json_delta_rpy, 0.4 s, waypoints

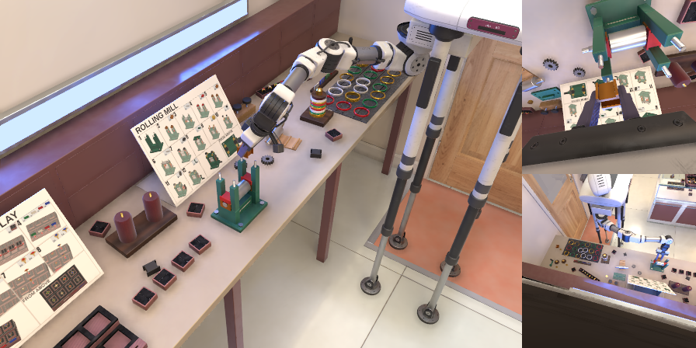R 489 659 224, 47 -1 -88, -1 100 -2, 31. Base. Camera -197 1546 1110, 43 -61 -66, -82 -58 0

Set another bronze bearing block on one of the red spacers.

{"arm": {"position": {"x": -10.6, "y": -1.1, "z": -40.7}, "rotation": {"roll": 1.1, "pitch": 0.1, "yaw": 0.0}, "grip": 0.00}, "base": {"forward": 0.0, "left": 0.1, "turn_left": 0.0}}
